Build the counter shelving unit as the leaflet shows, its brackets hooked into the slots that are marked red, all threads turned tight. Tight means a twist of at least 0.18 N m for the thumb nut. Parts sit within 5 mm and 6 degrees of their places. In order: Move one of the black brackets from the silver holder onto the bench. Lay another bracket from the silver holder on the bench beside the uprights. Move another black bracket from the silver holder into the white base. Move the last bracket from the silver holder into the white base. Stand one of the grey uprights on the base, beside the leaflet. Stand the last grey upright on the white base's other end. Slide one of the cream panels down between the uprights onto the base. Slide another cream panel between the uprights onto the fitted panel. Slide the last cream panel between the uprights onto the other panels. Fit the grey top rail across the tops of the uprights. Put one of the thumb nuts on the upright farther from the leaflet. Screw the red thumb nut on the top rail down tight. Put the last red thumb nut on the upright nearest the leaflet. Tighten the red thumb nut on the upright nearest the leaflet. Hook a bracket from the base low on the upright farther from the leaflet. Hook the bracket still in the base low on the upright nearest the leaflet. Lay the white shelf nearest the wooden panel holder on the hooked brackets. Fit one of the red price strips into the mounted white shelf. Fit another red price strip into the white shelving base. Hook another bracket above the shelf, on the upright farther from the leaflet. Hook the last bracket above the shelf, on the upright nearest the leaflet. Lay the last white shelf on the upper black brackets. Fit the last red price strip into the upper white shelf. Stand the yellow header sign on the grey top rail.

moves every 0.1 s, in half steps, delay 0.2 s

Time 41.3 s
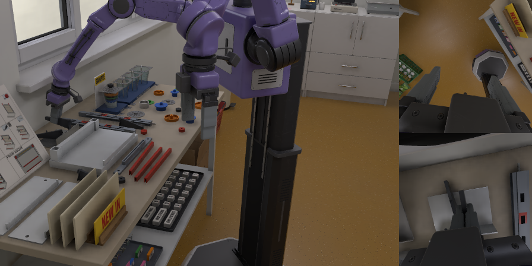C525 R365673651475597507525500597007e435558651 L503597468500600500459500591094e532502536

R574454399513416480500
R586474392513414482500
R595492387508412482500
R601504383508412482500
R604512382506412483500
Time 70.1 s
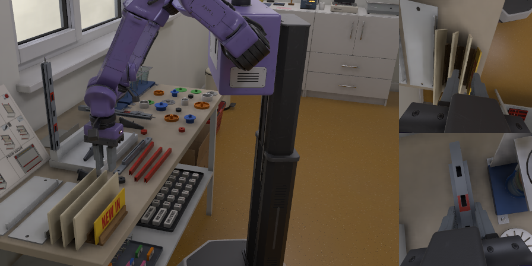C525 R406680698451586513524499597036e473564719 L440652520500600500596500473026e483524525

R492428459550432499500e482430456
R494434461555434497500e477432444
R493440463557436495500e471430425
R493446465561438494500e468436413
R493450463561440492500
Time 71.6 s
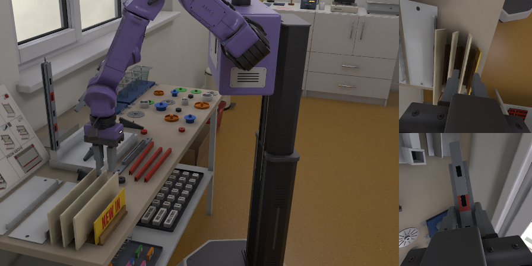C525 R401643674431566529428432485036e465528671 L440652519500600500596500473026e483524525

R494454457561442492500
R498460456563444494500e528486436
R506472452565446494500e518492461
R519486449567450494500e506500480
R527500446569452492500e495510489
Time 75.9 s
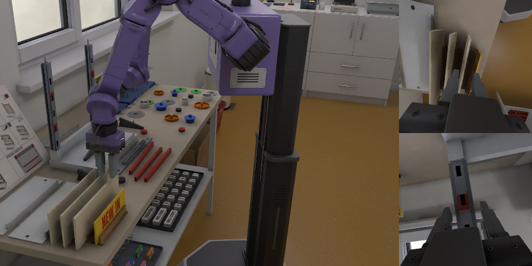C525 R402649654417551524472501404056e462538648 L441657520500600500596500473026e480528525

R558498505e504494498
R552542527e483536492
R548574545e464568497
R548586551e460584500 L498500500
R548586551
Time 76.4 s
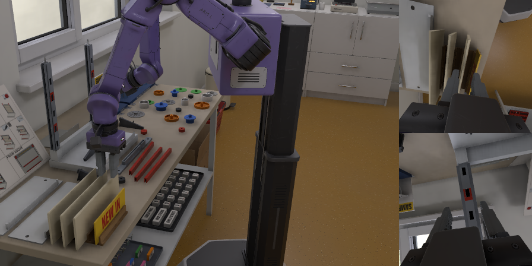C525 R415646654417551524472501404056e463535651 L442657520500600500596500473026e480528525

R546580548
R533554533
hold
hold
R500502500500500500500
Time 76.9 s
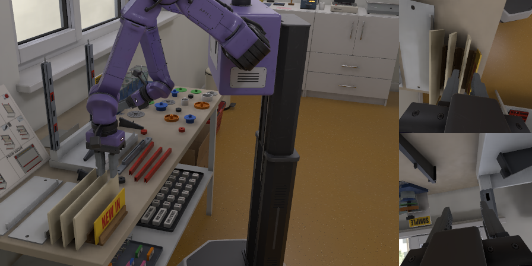C525 R425663664417551524472500404056e456553651 L441657520500600500596500473026e480528525

R500500500
hold
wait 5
L490512475
L480524452
R500500500 L477544444
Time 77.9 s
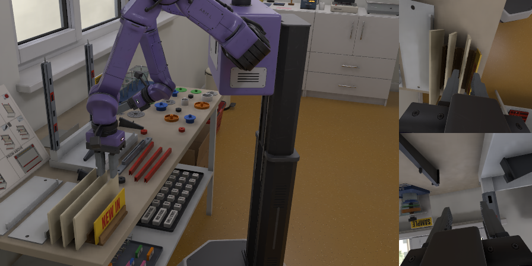C525 R426664664417551524472500404056e456554651 L441657520500600500596500473026e480528525

L482560452
L489572463500502500500
L493574471
L494564481
L497550490
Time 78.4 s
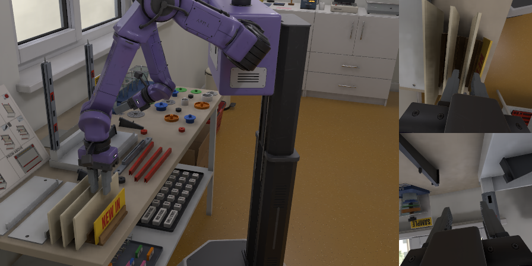C525 R426664664417551524472500404056e456554651 L438667510500600500596500473026e476538518

L498530496
hold
hold
hold
hold
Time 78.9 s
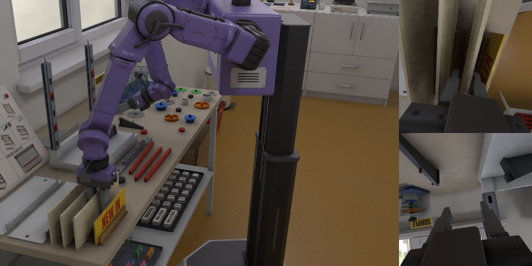C525 R426664664417551524472500404056e456554651 L437677507500600500596500473026e473547515

hold
L500500500500500500474
hold
hold
hold
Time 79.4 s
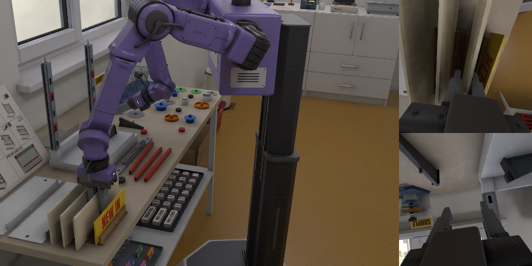C525 R426664664417551524472500404056e456554651 L437677507500600500596500473009e473547515

L502482500
L500452500
L500418500
L500394500
L502384500e545416514
L500382502
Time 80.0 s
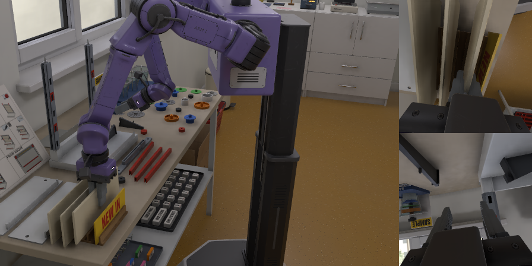C525 R425664664417551524472500404056e456554651 L437670507500600500596500473010e476541516

L497384516500496498500
L486388543500490498500
L480392566500484498500
L474394582500482500500
L474394586500482500500
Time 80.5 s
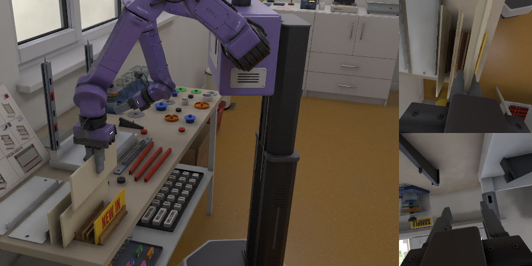C525 R426664664417550524472500404056e456554651 L436645510500600500597500475010e486523520

L474394586500482500500
L474394586500480498500
L474394586502480500500e532466563
L474394586502480500500
L474394586500482500500
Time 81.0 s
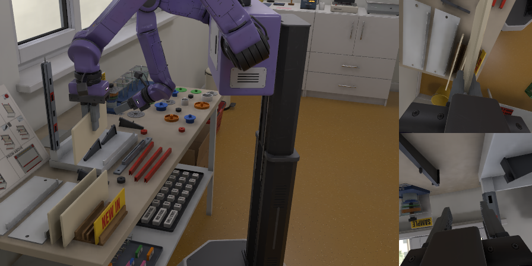C525 R426664665417551524472500404056e456554651 L430622528500600500599500489010e493512534

L474394586500482500500
L474394584500482500500
L478414568502484500500
L486448543
hold
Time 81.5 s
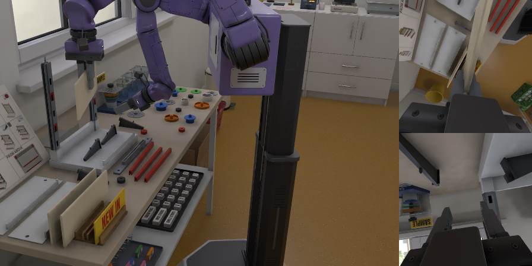C525 R426664665417551524472500404056e456554651 L425599546500600500600500504010e500507546

hold
L500498498500500500500
hold
B500500496
B500500484
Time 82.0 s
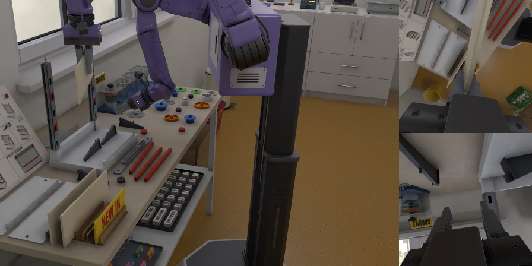C525 R426664664417551524472500404056e456554651 L423593552500600500600500508010e501506548

B500500466
R502500504 L500498504 B499500450
B499500439
L500498508 B499500433
R502500502 B500500433
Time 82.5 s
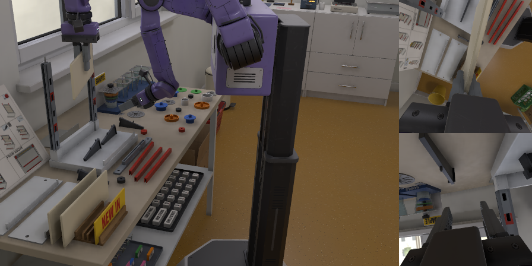C525 R431664675420551531464501407056e460554659 L419593562500600501600500499010e496506553

B500500438
B500500448
B499500462
L501498496 B500500479
R499498498
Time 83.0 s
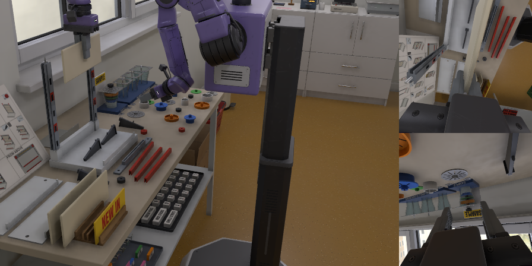C525 R450664700429551549444500417056e474554678 L412593594500600500597500476010e485507566

R497498497 L500498494
L498500494
R499500498
hold
hold
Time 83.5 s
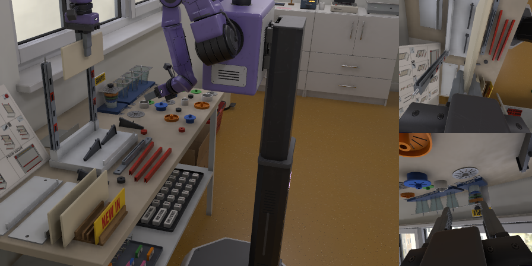C525 R453664704431551552440500420056e477554680 L411593598500600500596500472010e483506568

hold
hold
L483478529
L466458559
L455444585
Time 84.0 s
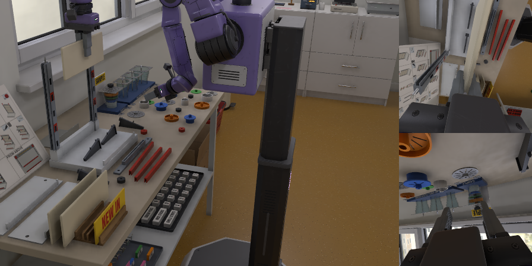C525 R453664703431551551441500420056e477554680 L412593598500600500596500473010e483506568

L450442592
L450442590
L452444583
L468460556
hold
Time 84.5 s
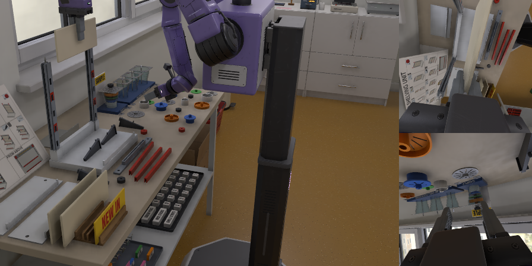C525 R453664704431551551440500420056e477554680 L402582614500600500596500473010e476513576

hold
hold
hold
hold
L483510505
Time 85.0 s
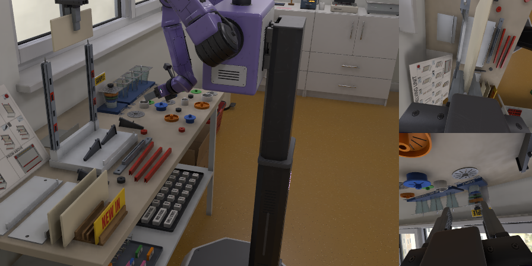C525 R453664703431551551440500420056e477554680 L398577622500600500596500473010e471518580

L467520509498500499500
L463528508
L469530506
L482530503
L494528502
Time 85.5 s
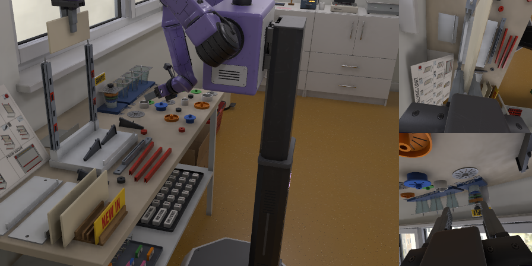C525 R453664703431551551440500420056e477554680 L394580623501600499596499473010e467523581

L502524499
L502520501
L500514500
L500506500
hold
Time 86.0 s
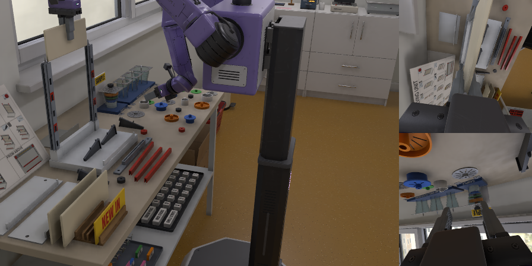C525 R453664703431551551440500420056e477554680 L392586623500600499596499473010e465526582

hold
hold
hold
hold
hold
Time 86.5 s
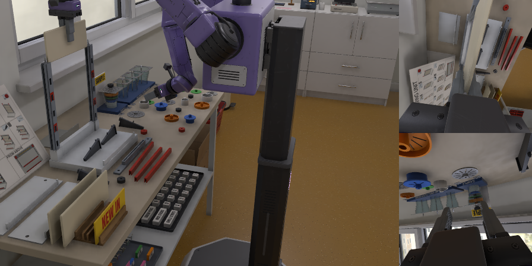C525 R453664703431551551440500420056e477554680 L392587623500600499596499473010e465526582

L502498499
hold
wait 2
L500530500
L500560500
L502586499
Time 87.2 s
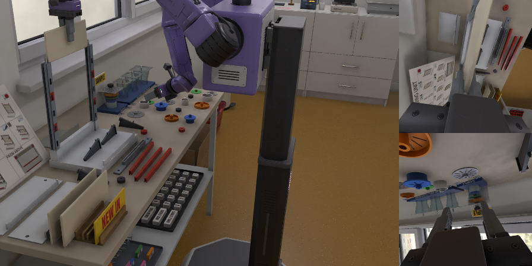C525 R453664703431551551440500420056e477554680 L392587623500600499596499473010e465526582

L500590500
L502590499
L502588499e492522515
L502588499e490526515
L500588500e488530516
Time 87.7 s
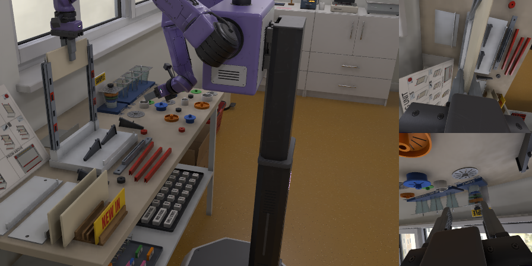C525 R453664703431551551440500420056e477554680 L392606623501600499596499472010e463529583

L500590500e482534509
L499590498e477536498
L502590499
L502588499
L502588499
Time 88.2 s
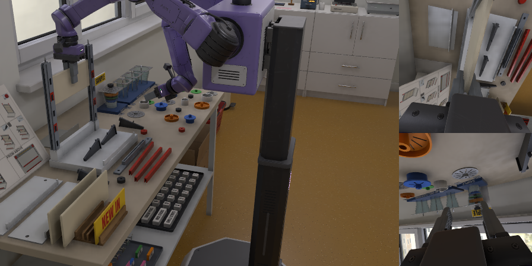C525 R453664704431551551440500420056e477554680 L392626623501600499596499472010e459536586

L500588500
L500590500
L500590500
L500590500
L502584499
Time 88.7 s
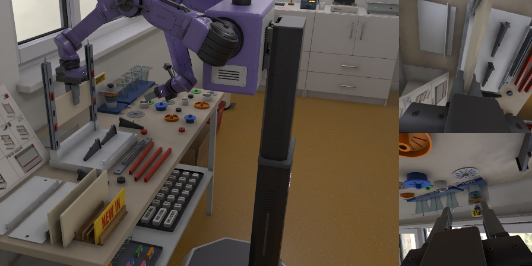C525 R453664704431551551440500420056e477554680 L392646623501600499596499472010e455547587

L502564499
L500540500
L500520500
L502510499
hold
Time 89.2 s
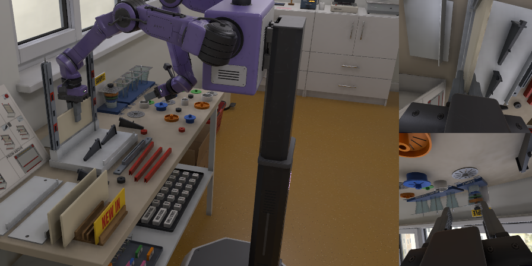C525 R453664703431551551440500420056e477554680 L392661623501600499596499472010e452558588

L502504499
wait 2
L500504500500500500516
hold
L500502500
L499492498
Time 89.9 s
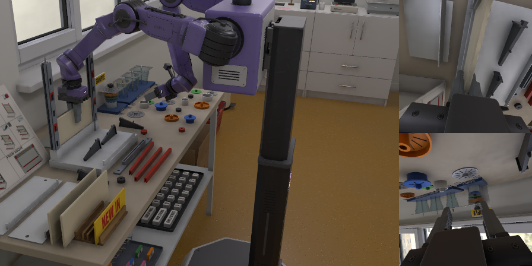C525 R453664703431551551440500420056e477554680 L392661623500600500596500472010e452559588

L502466499
L502438499
L500416500
L508412498
L542424488
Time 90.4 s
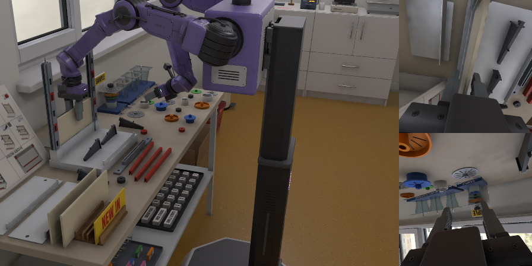C525 R453664703431551551440500420056e477554680 L392657623500600500596500472026e452555588

L580442474
L599462452e544392471
L594476433
L572494406
L550512387
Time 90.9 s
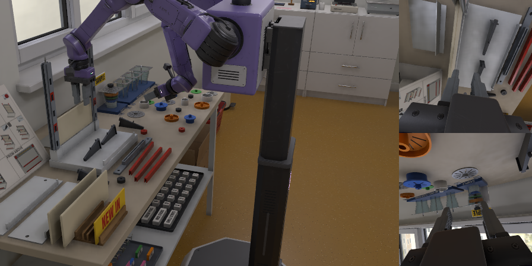C525 R453664704431551551440500420056e477554680 L402642619500600500596500472026e459535585

L536522372
L533524369
L533522369
L533524371
L531524371
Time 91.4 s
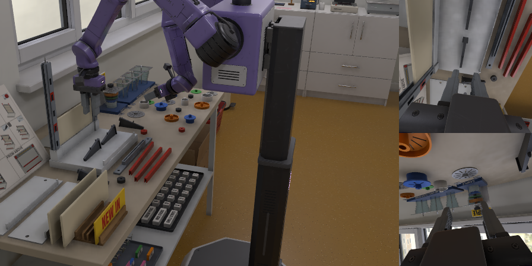C525 R453664703431551551441500420056e477554680 L414644595500600500596500472026e462524572

L531524369
L531522369
L533524369
L533524371
L531522371
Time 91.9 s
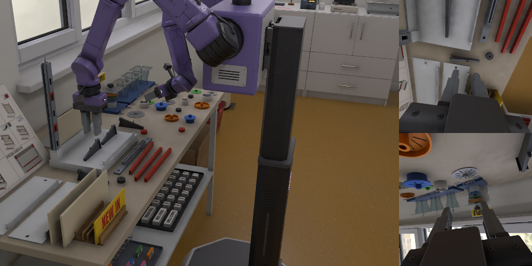C525 R453664703431551551441500420056e477554680 L421649567500600500596500472026e461521555

L531522369
L531524369
L531524369
L531522378
L523514415
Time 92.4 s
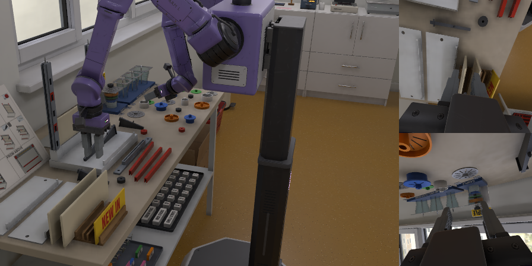C525 R453664703431551551441500420056e477554680 L428654538500600500596500472026e463523536

L511508458
hold
hold
hold
hold
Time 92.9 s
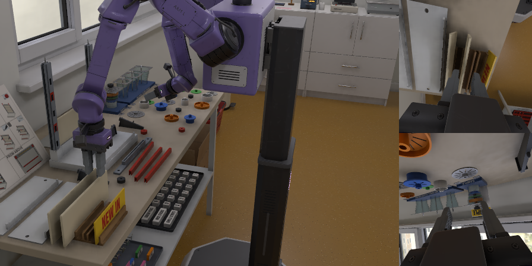C525 R453664703431550552440500420056e477554680 L432657522500600500596500472026e465525525

hold
L491510474501500502500e496512486
L483524451501498502500
L480544443
L485560452
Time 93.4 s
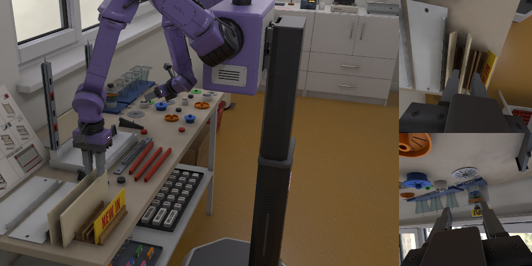C525 R453664703431551551440500420056e477554680 L432657521500600500596500472026e465525525

L491572465
L493574473
L495564483
L497548490
L499528496
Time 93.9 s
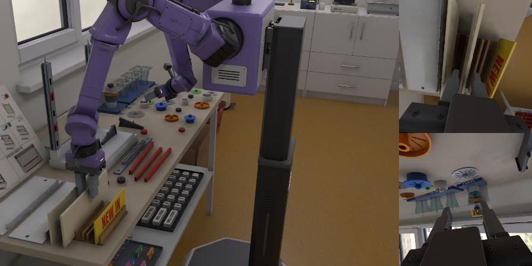C525 R453664703431551551441500420056e477554680 L428670511500600500596500473026e461538517

hold
hold
hold
L501500502500500500474
hold
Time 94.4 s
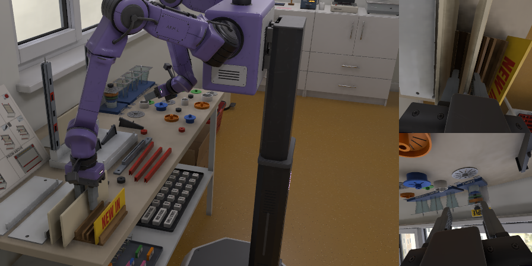C525 R453664703431551551440500420056e477554680 L428677510500600500596500473026e458544516

L500500500
hold
L500494500
L500468500
L500436500
L501406502
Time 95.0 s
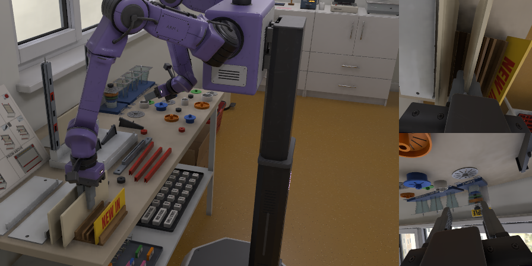C525 R453664703431551551440500420056e477554680 L428677510500600500596500473010e458543516

L501388502
L501382502
L498384507
L487398545
L472412588
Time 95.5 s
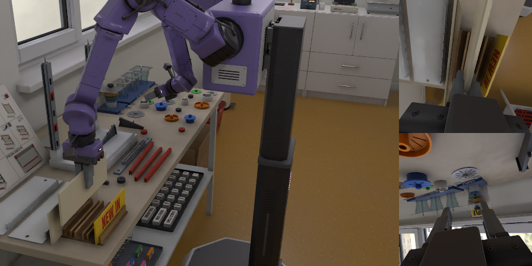C525 R453664703431551552440500420056e477554680 L428658510499600500596501473010e467529517

L463422622e504452584
L460426635e503458586
L461426637e506464583
L466426634502502499500e510468576
L470422633
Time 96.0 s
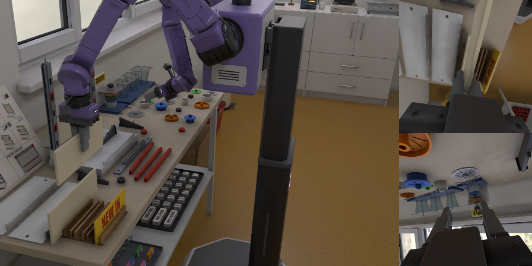C525 R453664703431551552440500420056e477554680 L422638528500600500596500473010e473516530

L474420632
L476416633
L480414634
L484410633
L488410630
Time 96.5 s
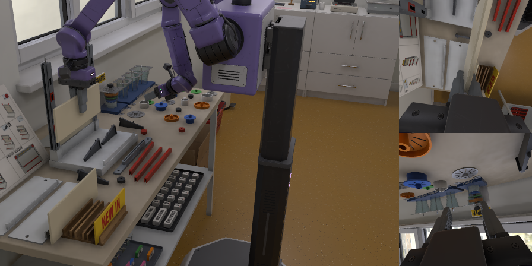C525 R453664703431551552440500420056e477554680 L416621556500600500596500473010e476509547

L485410628
L481410628
L471412628
L462414626
L453418625
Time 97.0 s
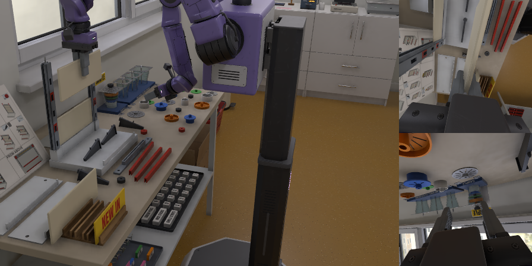C525 R453664703431551552440500420056e477554680 L412602584500600500596500473010e481506559

L448420622
L444422621
L444426613
L461448579
L480472541
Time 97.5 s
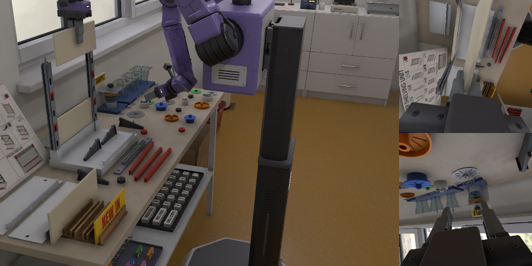C525 R453664703431551552440500420056e477554680 L402584611500600500596500473010e475513572

hold
hold
hold
hold
hold
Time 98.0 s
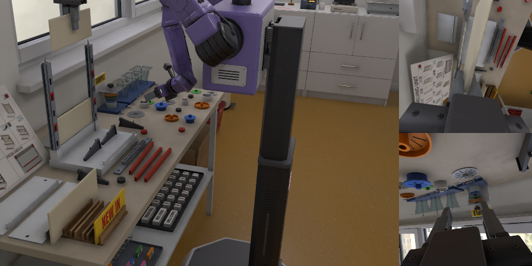C525 R453664703431551551440500420056e477554680 L397577622500600500596500473010e469519578

L498500501
L498500501
hold
hold
hold
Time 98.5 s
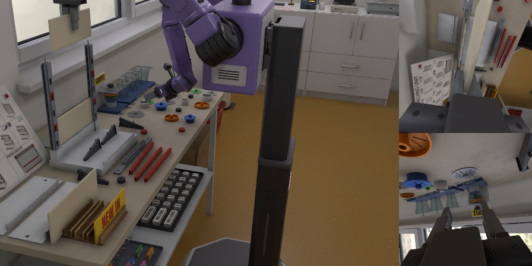C525 R453664704431551551440500420056e477554680 L397577622500600500596500473010e469519578

L486510504499502498500
L475520507
L473528507
L477530508498500501500
L489528505
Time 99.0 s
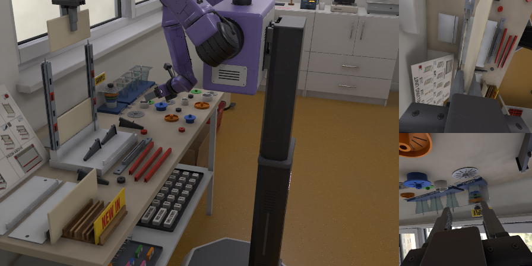C525 R454664703431551551440500420056e477554680 L395579622500600500596500472010e466522579

L497528503
L502524499
L502522499
L500514500
hold
